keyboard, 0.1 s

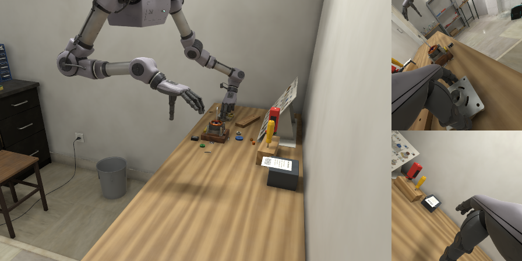R -22 371 969, 31 93 -18, 93 -34 -16, 96, tips 15 -12 123, 26 105 124, 5 106 125, -16 106 122, -40 102 103. L 201 630 1648, 0 100 0, 37 0 93, 85, tips 15 2 124, 25 -97 125, 5 -97 125, -11 -40 66, -27 -38 59. Base. Camera 658, 1 41 91, 100 -3 0

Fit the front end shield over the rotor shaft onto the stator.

L> x17 thumb 0 -5 0 index 0 2 0 middle 0 3 0
